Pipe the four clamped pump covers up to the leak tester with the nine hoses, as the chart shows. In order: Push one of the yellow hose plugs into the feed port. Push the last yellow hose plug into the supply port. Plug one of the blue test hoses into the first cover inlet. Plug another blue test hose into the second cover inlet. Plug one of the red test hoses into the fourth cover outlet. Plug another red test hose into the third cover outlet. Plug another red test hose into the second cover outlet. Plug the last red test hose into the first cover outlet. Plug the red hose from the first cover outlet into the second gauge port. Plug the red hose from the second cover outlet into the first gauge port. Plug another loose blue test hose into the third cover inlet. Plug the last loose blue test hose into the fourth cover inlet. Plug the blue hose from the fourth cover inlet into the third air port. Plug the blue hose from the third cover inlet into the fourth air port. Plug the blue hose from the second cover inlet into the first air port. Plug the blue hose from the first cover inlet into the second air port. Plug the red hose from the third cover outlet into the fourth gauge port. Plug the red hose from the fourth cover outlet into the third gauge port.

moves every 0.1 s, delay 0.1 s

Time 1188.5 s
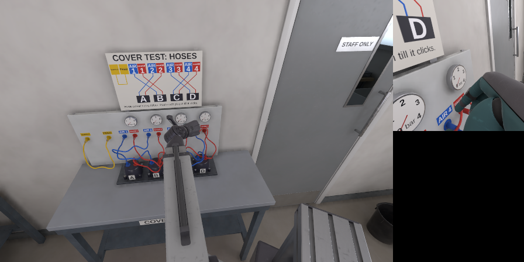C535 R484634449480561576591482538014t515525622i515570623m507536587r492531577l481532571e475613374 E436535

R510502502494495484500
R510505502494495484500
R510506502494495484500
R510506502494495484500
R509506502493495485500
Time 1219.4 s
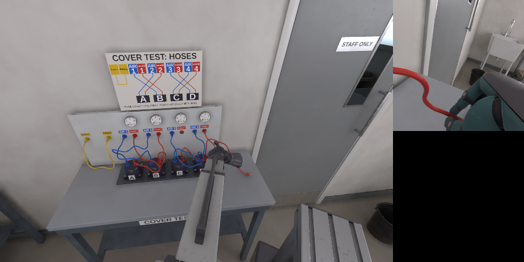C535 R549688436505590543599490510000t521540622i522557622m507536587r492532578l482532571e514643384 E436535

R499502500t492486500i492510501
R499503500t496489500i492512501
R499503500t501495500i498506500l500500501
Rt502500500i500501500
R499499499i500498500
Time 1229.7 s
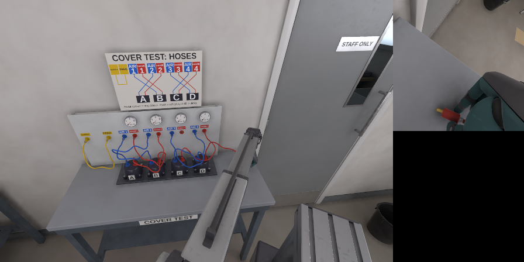C535 R569705446442580489581557488000t515536622i515565623m507536587r491531578l482533570e564644429 E436535

Rt500504500
Rt500505500i500503500
hold
Rt500505499
Rt500506499
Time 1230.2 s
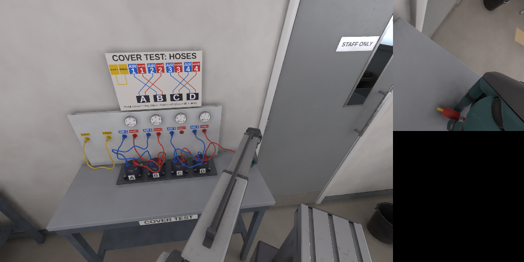C535 R569705446442580489581557488000t515539623i515568623m506537588r491531578l482533570e564644429 E436535

Rt500505498i501500500m500499499
Rt501512495i501492499m500498496r500499497l501499499
Rt502520490i502484496r500499496l501499496
Rt502521489i502481495m500498496l502499496
Rt501517492i502485497m500498496r500499496l502499496
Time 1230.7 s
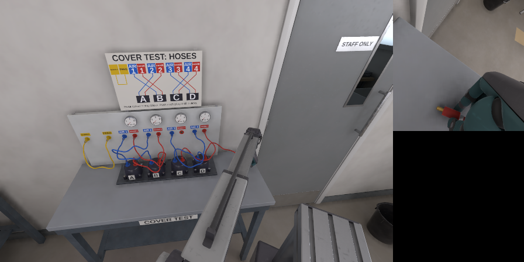C535 R569705446442580489581557488000t516542622i515566623m506537586r491531577l482532568e564644429 E436535

Rt500510496i501493499m500498496r500499496l502500496
Rt500508497i501495499m500498496r500499496l501499496
Ri501494499m500498496r500499496l501499496
Rm500498496r500499496l500499496
R499498500m500498496r500499496
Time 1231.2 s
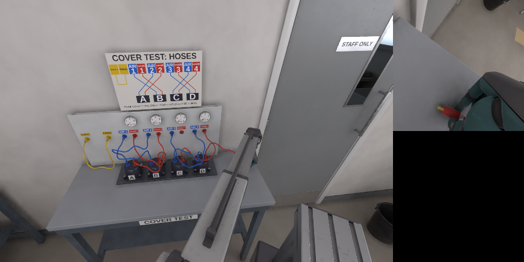C535 R569705446442580489581557488000t516542622i515567623m506536583r492529572l484530562e564644429 E436535

R499493500m500499496r500499496
R499486499i501493499m501499496r500499496l500501498
R499482498500501499500
R500482497500503497500t501509497m500499496r500500497
R501487495500506495500
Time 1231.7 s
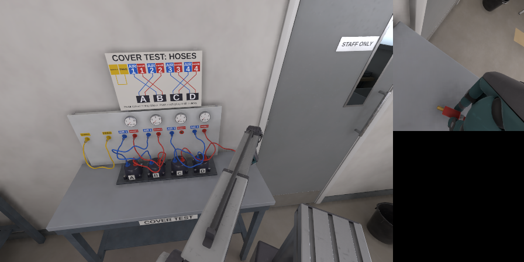C535 R569700446442581489581557488000t516542622i515567623m507536579r492528567l483531557e564640428 E436535

R502491493500508494500t500510496m500499496r500501498
R502494492500509493500m500499496r500501498
R502496491500509492500
R502497491501509492500m500499496r500501497
R502496491501510492500
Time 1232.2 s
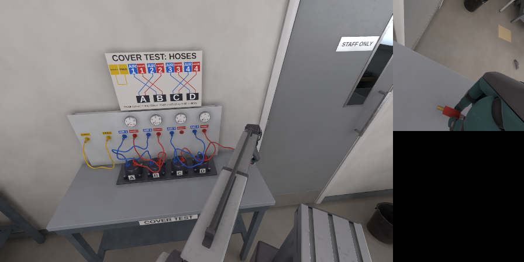C535 R571696443450587497585548476000t516543622i515567623m506535575r492529565l483531557e561637425 E436535

R502496492501510492500
R502497492501509492500m501499498
R502497491502509492500
R502497491502509492500
R502496491502509492500m500499498
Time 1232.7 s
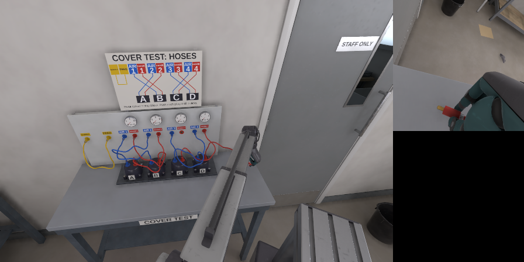C535 R573695439464593507585536462000t516543622i515567623m507534572r492529564l483531557e556636420 E436535

R502497492502509491500
R502497492502509491500
R502497491502509492500
R502497491503509492500
R502497491503509492500
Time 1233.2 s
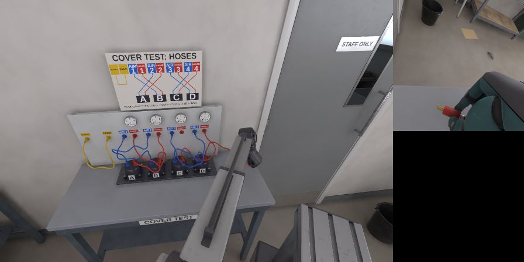C535 R575694435480597515583525450000t516543622i515567623m507533571r492529564l483531557e551636415 E436535

R502497491503508492500
R502497491503508492500
R502497491504508491500
R502497491504508491500
R501498491504508492500
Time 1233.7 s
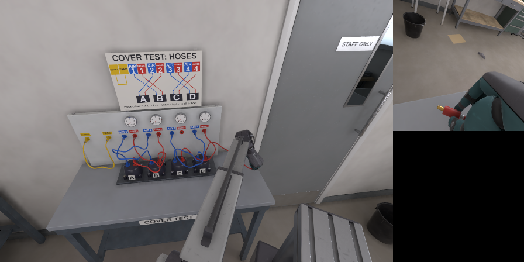C535 R578693431497597523577517439000t516543622i515567623m507533571r492529564l483531557e546637410 E436535

R500499492504508492500
R499501493503507493500
R498503493503506493500
R497503493503505493500
R496504492503505494500
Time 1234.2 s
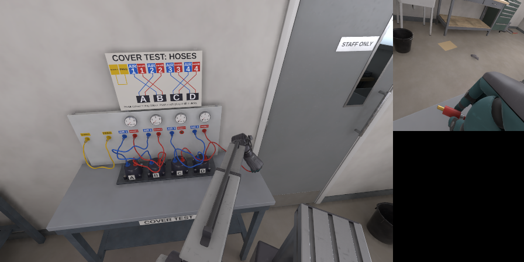C535 R579693427514595529570511430000t516543622i515567623m507533571r492529564l483531557e541640406 E436535

R496504493503505494500
R496504493503505493500
R496504493504505493500
R496505492504505494500
R496505492504504494500
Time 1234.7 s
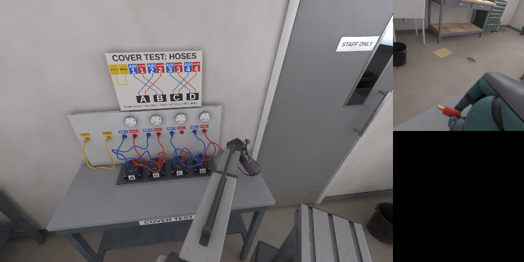C535 R578696423527590533565508424000t516543622i515567623m507533571r492529564l483531557e536645402 E436535

R496504493504504493500
R497504493504504493500
R496505493504504494500
R496505492504504494500
R497504492504504493500
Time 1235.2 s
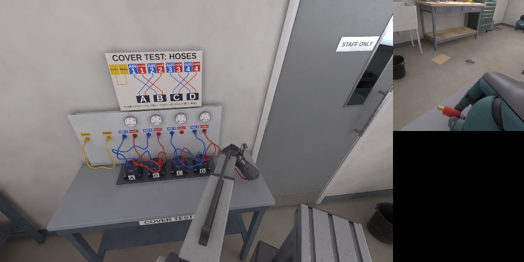C535 R577698420540584537560507420000t516543622i515567623m507533571r492529564l483531557e531651398 E436535

R497505492505504493500
R496505493505504494500
R496505493504503494500
R497504494504502495500
R498502496
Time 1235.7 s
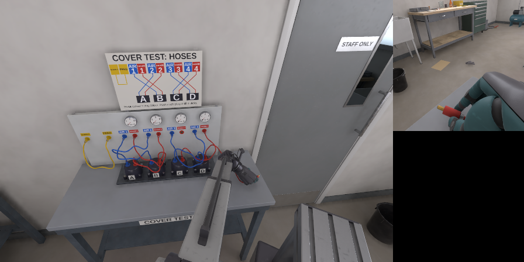C535 R577701416552575540555507417000t516543622i515567623m507533571r492529564l483531557e526657394 E436535

R499500499501501499500
hold
R499499500
hold
R499503500
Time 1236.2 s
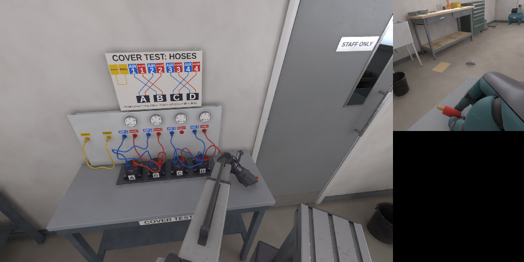C535 R577701415555573541554507416000t516543622i515567623m507533571r492529564l483531557e525658393 E436535

R499507500
R499509500
R499508499
R499508499
R499507500
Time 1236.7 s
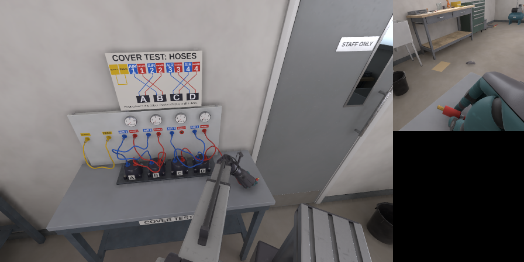C535 R577705415555573541554507416000t516543622i515567623m507533571r492529564l483531557e525661393 E436535

R499504500
hold
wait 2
Rt501507497m500499500r499500500l500500502
Rt500498499i500495499m500500506r499500503l500500506
Rt500489500i500498500m499502512r499501511l500501511
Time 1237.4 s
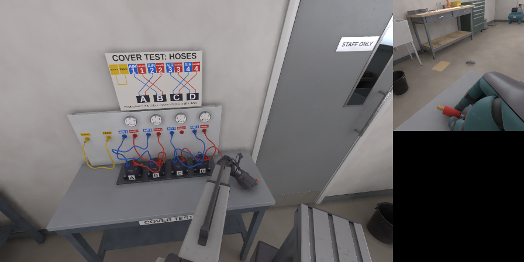C535 R577707415554573541554507416000t516543622i515567623m507533571r492529564l483531557e525663393 E436535

Rt499486500i500499500m499501511r500501508l500500508
Rt499487500i500501500m499503510
Rt500493500m500501505r500501503l500500503
Rt500498500m500501503
Rm500501502r499501503
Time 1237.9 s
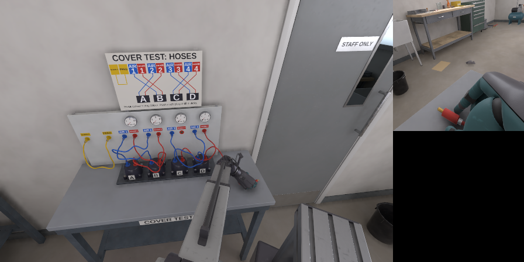C535 R577707415554573541554507416007t515529622i515566623m506535584r492530574l482531565e525663393 E436535

Rr500501502l500501502
Rl500501502
R500499499r500500501l500501502
Rl500501503
R501499498
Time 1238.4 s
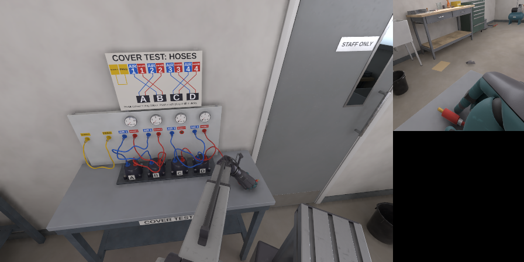C535 R577707415554573541554507416008t515528622i515567623m506536587r491531578l482532569e525663393 E436535

R502500498
R501500498
R500499499
hold
hold
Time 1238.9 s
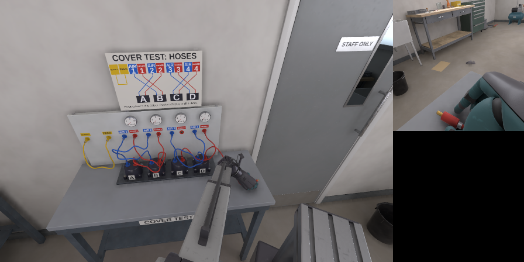C535 R578707414554573541554507416008t515528622i515567623m506536587r491531579l482532570e526663392 E436535

hold
R500498501496497505500
R501497501492495511500
R502497501490493512500
R502497501490491510500
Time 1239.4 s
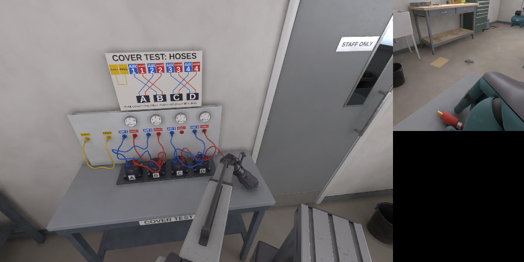C535 R578707414545581538557507418008t515528622i515567623m506536587r491531579l482532570e529660393 E436535

R501498501492489507500
R500498501495488503500
R500499500499489499500
R499500499503491496500
R499500499507494493500
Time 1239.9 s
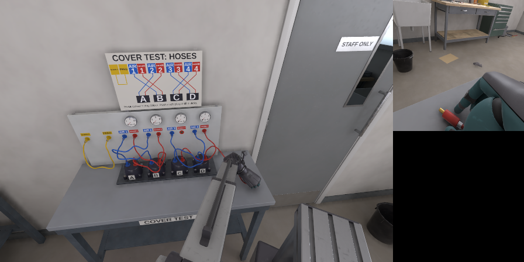C535 R578707415532588536570504429008t515528622i515567623m506536587r491531579l482532570e532657391 E436535

R498500499510496491500
R498502498510498491500
R498502498509500492500
R498501499507501494500
R498500500505500496500
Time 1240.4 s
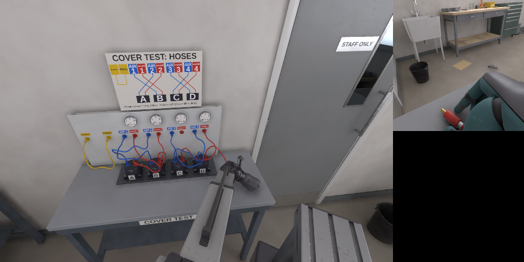C535 R578707414542575551575503434008t515528622i515567623m506536587r491531579l482532570e528662383 E436535

hold
R498500500501500499500
hold
hold
hold
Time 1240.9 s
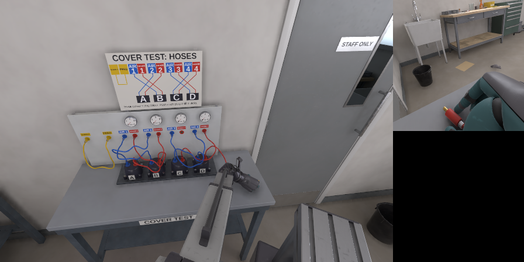C535 R578707415544572554575504434008t515528622i515567623m506536587r491531579l482532570e526664381 E436535

R499500500499505498500
R498500500499509496500
R498500501499507497500
hold
hold
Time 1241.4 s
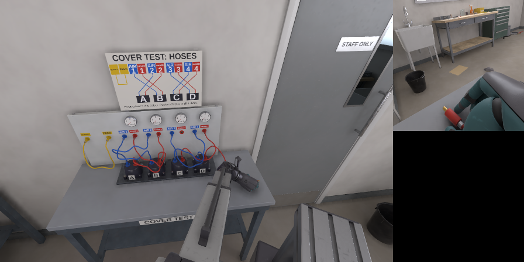C535 R578707414551571549569500428008t515528622i515567623m506536587r491531579l482532570e525666385 E436535

hold
R499500500501500499500t500503500i500497499
R499500500501500498500t500505500i501495499
Ri501497499
Rt500504500i500501500
Rt500504500i499503501
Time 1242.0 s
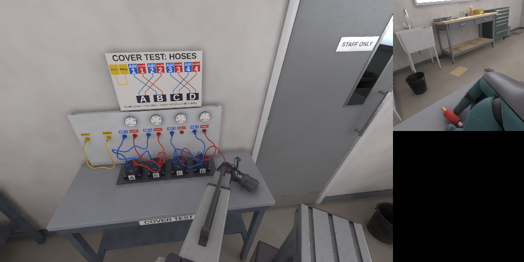C535 R578707414552570550569500428003t515532622i516563622m506536587r491531579l482532570e524666385 E436535

Rt500504500i499503501
Ri499507501
Rt500499500i500503500
Rt500507498i501492499m500499499r500500498l500500499
Rt501513495i502482497m500498496r500499496l501499496
